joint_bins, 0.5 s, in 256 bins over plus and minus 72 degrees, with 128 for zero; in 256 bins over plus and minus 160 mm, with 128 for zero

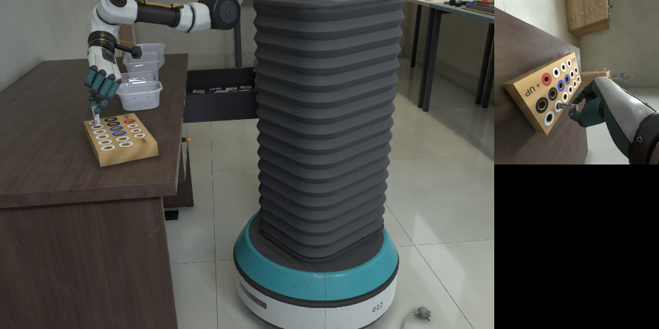R joints 37 -3 68 38 -74 -105, 641 -91 812, 57 4 -82, -6 100 1, 2, tips 16 34 124, 16 58 125, 6 45 63, -11 43 56, -22 42 51. Torso joints 343. Base. Camera 977 961 1141, -53 -73 -42, -80 60 -3

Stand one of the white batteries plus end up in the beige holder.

129 128 126 128 129 127 0 128 128 128 128 128 128 128 128 128 128 128 128 128 128 128 128 128 128 128
